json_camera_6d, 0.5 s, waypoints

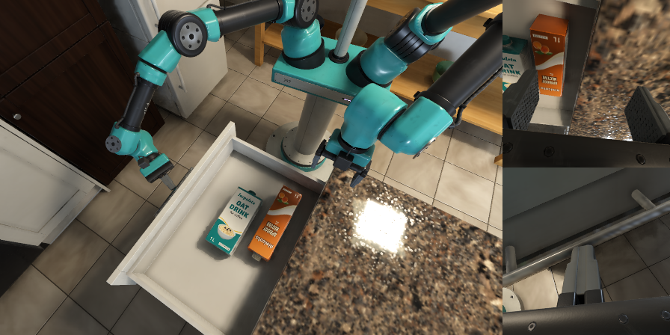R -270 63 805, 62 79 3, -75 60 -27, 0. L 213 6 602, -9 60 80, 86 45 -23, 94. Camera 1549, -1 -44 -90
{"right": {"position": [-0.270, 0.063, 0.805], "rotation": [0.228, -0.141, -0.963, -0.754, 0.601, -0.266], "gripper": 0.000}, "left": {"position": [0.213, 0.006, 0.602], "rotation": [0.499, -0.664, 0.557, 0.862, 0.450, -0.235], "gripper": 0.094}}

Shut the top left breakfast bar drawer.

{"right": {"position": [-0.184, 0.108, 0.782], "rotation": [0.228, -0.142, -0.963, -0.752, 0.603, -0.267], "gripper": 0.000}, "left": {"position": [0.214, 0.006, 0.602], "rotation": [0.498, -0.663, 0.559, 0.862, 0.450, -0.235], "gripper": 0.094}}
